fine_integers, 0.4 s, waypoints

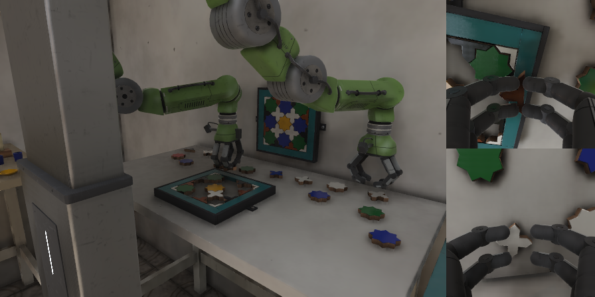R 556 -358 45, 0 0 -100, 12 99 0, 22, tips 18 -19 130, 18 19 131, -18 19 131, -18 -19 131. L 386 43 53, 1 1 -100, 99 16 1, 3, tips 18 9 130, 18 -9 130, -18 -9 131, -18 10 131. Base. Camera -310 -590 362, 70 66 -25, 68 -73 -1
55592,-35806,4528,-1887,-31329,-39,2153,1843,-1894,13011,1842,1859,13068,-1842,1898,13079,-1842,-1906,13101,38564,4309,5330,20369,23915,225,269,1842,949,13029,1842,-920,13048,-1842,-917,13085,-1842,971,13087,0,0,0

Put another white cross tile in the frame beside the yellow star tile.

56531,-37213,2514,-3880,-31222,-31,2104,1843,-1888,13011,1842,1869,13061,-1842,1908,13072,-1842,-1915,13093,36761,2771,4074,22295,22089,61,11,1842,355,12637,1842,-15,12545,-1842,184,12386,-1842,-127,12393,3,0,0
